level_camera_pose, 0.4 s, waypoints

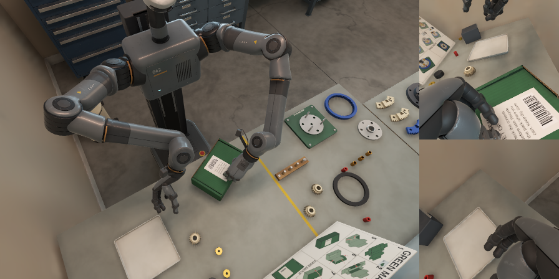R -132 832 173, 20 55 -81, -79 58 20, 55, tips 17 11 124, 27 83 125, 6 83 125, -13 41 66. L 97 941 352, -19 97 17, 54 -4 84, 0, tips 17 -35 123, 24 -58 125, 6 -44 75, -13 -40 66. Base. Camera 1892, 1 88 47, 100 -2 0
R467708293520555419421558520055t500500500i500500500m500500500r500500500 L524735338481597517554496584000t500500500i500500500m500500500r500500500 B500500500

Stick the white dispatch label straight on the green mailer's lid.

Ri500500499r500500499 L524728343480597517553496584004t499503500i500498500m500499500r500500501
